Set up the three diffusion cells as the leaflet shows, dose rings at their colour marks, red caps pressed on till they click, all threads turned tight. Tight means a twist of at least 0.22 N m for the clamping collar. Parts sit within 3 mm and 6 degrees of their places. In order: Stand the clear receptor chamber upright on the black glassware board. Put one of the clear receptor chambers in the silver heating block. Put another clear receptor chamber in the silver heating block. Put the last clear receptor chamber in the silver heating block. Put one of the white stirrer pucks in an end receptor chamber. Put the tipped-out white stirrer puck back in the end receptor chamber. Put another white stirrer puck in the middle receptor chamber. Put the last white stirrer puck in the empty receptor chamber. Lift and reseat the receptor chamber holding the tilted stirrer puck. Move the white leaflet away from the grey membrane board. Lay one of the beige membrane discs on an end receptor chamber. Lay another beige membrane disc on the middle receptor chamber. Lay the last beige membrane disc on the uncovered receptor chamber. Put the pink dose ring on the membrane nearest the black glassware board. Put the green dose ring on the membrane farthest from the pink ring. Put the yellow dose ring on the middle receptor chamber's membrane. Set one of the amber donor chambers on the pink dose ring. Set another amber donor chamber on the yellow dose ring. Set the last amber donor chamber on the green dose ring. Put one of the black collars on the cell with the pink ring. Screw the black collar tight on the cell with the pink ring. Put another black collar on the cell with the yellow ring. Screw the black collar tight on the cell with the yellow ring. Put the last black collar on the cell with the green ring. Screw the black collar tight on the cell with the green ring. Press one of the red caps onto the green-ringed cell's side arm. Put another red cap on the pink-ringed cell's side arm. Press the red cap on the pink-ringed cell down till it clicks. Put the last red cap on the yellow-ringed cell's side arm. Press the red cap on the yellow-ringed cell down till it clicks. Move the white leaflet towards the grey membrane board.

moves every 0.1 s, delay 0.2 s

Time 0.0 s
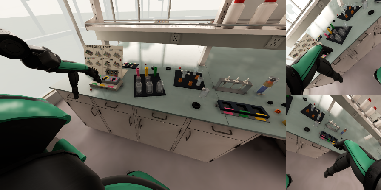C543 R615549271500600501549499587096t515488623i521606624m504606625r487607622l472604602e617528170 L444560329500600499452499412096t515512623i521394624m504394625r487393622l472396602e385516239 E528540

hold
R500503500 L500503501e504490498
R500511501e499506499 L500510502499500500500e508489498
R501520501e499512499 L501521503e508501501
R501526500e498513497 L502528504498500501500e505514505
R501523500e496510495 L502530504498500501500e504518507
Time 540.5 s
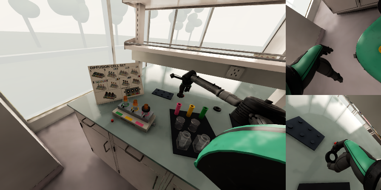C533 R580594411501600500545500589045t515518624i524577625m507578625r490541556l478541551e597549309 L424728205493598481546486412096t515512623i521394624m504394625r487393622l472396602e461602165 E468528

R446480498500496500500
R446480498500496500500
R446481498500497500500
R446481497499497500500
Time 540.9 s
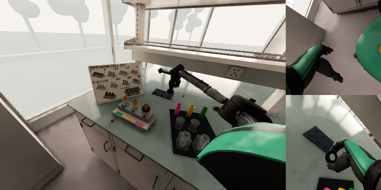C533 R558586411500600500540500592045t515518624i524577625m507578625r490543556l478541551e588552315 L424728205493598481546486412096t515512623i521394624m504394625r487393622l472396602e461602165 E468528

R446481496499496500500
R446481496500496500500
R446481496500496501500e467494513
R446481495500496501500
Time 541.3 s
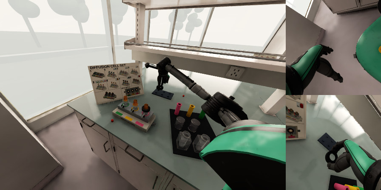C533 R536578410500600499536500593045t515518624i524577625m507578625r490543556l478541551e575553322 L424728204493598481546486412096t515512623i521394624m504394625r487393622l472396602e461602165 E468528

R447481494500496500500
R446481493501495500500
R447481493501495500500
R447482491500495500500
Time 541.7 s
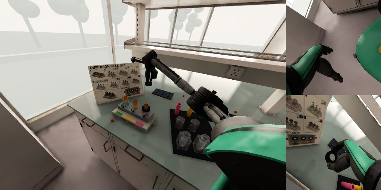C533 R513570408500600499530501595045t515518624i524577625m507578625r490543556l478541551e560550326 L424728204493598481546486412096t515512623i521394624m504394625r487393622l472396602e461602165 E468528

R447482489500495500500
R448482486500494500500
R450484480501492500500
R456487473501490500500e482494498
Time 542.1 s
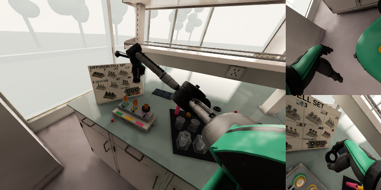C533 R494564405500600500524500597045t515518624i524577625m507578625r490543556l478541551e547546327 L424728204493598481546486412096t515512623i521394624m504394625r487393622l472396602e461602165 E468528

R477497464500487500500
R502507457500486500500
R525519459499487500500
R537524465499489501500
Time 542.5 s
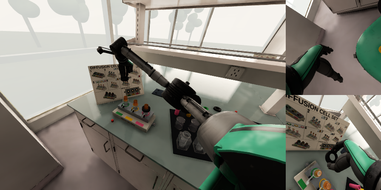C533 R477559395500600501510499599045t515518624i524577625m507578625r490543556l478541551e541545327 L424728205493598481546486412096t515512623i521394624m504394625r487393622l472396602e462602165 E468528

R542528470499490500500
R540530473499490500500e559514485
R528528478498490500500
R516524484498492500500
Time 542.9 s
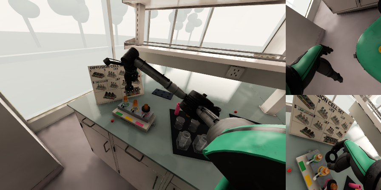C533 R489568379500600501493499600045t515518624i524577625m507578625r490543556l478541551e562556324 L424728205493598481546486412096t515512623i521394624m504394625r487393622l472396602e461602165 E468528

R505517491499494500500
R500509496
hold
R499501499
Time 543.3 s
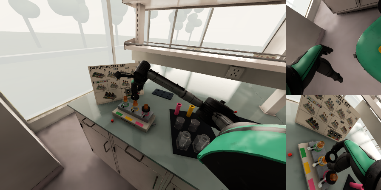C533 R496579372500600500481500598045t515518624i524577625m507578625r490543556l478541551e576559319 L424728205493598481546486412096t515512623i521394624m504394625r487393622l472396602e461602165 E468528

hold
R500500500
hold
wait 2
R501502500500499500500
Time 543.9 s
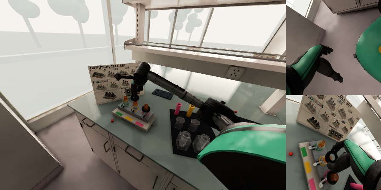C533 R496579372500600500481500598045t515518624i524577625m507578625r490543556l478541551e576559319 L424728205493598481546486412096t515512623i521394624m504394625r487393622l472396602e461602165 E468528

R501504501
R502505501501500500500
R502505501
R502506501
R501506501
